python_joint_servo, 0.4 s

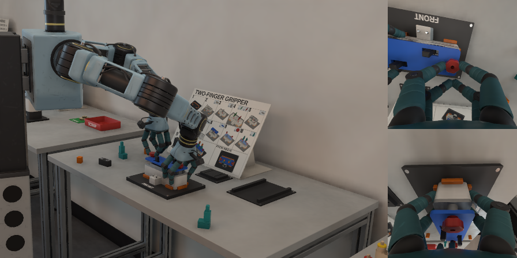R joints 70 58 -98 104 -88 59 23, 407 -190 869, -10 33 -94, -95 -30 0, 52, tips 18 -33 131, 19 35 131, -19 35 131, -19 -33 131. L joints 85 5 -106 92 -96 74 -156, 383 -55 918, 0 0 -100, -44 90 0, 19, tips 19 18 130, 19 -18 131, -19 -5 127, -19 5 127. Torso joints 768. Base. Camera -195 -1597 1422, 41 88 -25, 91 -42 4
right.servo_j([1.219, 1.019, -1.717, 1.810, -1.530, 1.026, 0.404])
right.gripper.move(0.052)
right.move_thumb(0.018, -0.033, 0.131)
right.move_index(0.019, 0.035, 0.131)
right.move_middle(-0.019, 0.035, 0.131)
right.move_ring(-0.019, -0.033, 0.131)
left.servo_j([1.478, 0.096, -1.848, 1.606, -1.676, 1.292, -2.719])
left.gripper.move(0.019)
left.move_thumb(0.019, 0.018, 0.130)
left.move_index(0.019, -0.018, 0.131)
left.move_middle(-0.019, -0.005, 0.127)
left.move_ring(-0.019, 0.005, 0.127)
torso.move(0.768)
base.move(0.000, 0.000, 0.000)

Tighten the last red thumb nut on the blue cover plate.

right.servo_j([1.219, 1.022, -1.716, 1.812, -1.531, 1.024, 0.402])
right.gripper.move(0.037)
right.move_thumb(0.018, -0.014, 0.127)
right.move_index(0.021, 0.004, 0.122)
right.move_middle(-0.017, 0.004, 0.122)
right.move_ring(-0.017, -0.003, 0.122)
left.servo_j([1.473, 0.112, -1.842, 1.627, -1.689, 1.297, -2.455])
left.gripper.move(0.007)
left.move_thumb(0.019, 0.019, 0.130)
left.move_middle(-0.019, -0.006, 0.126)
left.move_ring(-0.019, 0.006, 0.126)
